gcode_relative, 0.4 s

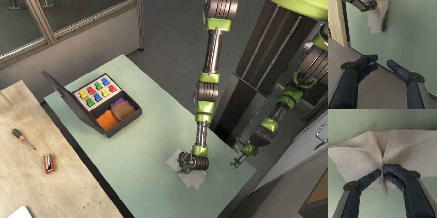R 465 45 866, 0 1 -100, 0 100 1, 3, tips 0 -10 144, 12 11 146, -12 9 146. L 282 233 977, 67 0 -74, -74 0 -67, 18, tips 0 18 145, 12 -17 146, -12 -17 146. Base. Camera 850 246 2084, -39 -39 -83, -74 67 3

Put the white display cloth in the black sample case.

T1 G91 G1 X-0.5 Y-0.3 Z19.0 A2.1 B0.2 C0.0 S0.1
T1 M100 (thumb) 0.0 1.2 0.2
T1 M100 (index) 0.0 -1.8 0.0
T1 M100 (middle) 0.0 -1.4 0.1
T2 G91 G1 X0.0 Y0.0 Z0.0 A0.0 B0.0 C0.0 S18.6
